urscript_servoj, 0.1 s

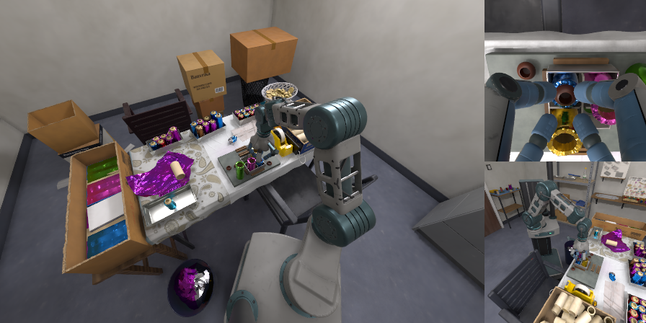R joints 11 -55 30 97 0 53 -48, 515 260 116, 0 0 -100, -5 100 0, 33, tips 0 -26 157, 26 0 158, 0 26 157, -26 0 157. Torso joints 543. Base. Head 19 54. Camera 9 187 765, 56 19 -81, 32 -95 0
servoj([0.1857, -0.9683, 0.5257, 1.6991, -0.0015, 0.9180, -0.8367])
rq_move(203)
set_thumb([0.000, -0.026, 0.157])
set_index([0.026, 0.000, 0.158])
set_middle([0.000, 0.026, 0.157])
set_ring([-0.026, 0.000, 0.157])
set_torso([0.543])
set_base([0.000, 0.000, 0.0000])
set_head([0.3230, 0.9454])

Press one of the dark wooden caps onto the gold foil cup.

servoj([0.2162, -0.9775, 0.5133, 1.7374, -0.0012, 0.8925, -0.8578])
rq_move(202)
set_thumb([0.000, -0.025, 0.157])
set_index([0.026, 0.000, 0.157])
set_base([0.000, 0.000, -0.0004])
